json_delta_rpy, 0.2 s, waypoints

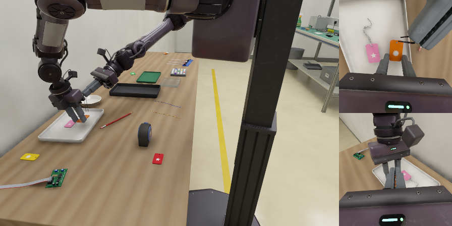R 517 180 129, 31 85 -43, 94 -35 0, 2. L 520 234 43, -14 -25 -96, -98 -7 16, 29. Base. Camera -82 790 456, 34 -82 -46, -92 -39 1

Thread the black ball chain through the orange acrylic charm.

{"right": {"grip": 0.05}, "left": {"position": {"x": -1.6, "y": -2.5, "z": 0.9}, "grip": 0.24}, "base": {"forward": 0.0, "left": 0.1, "turn_left": 0.0}}
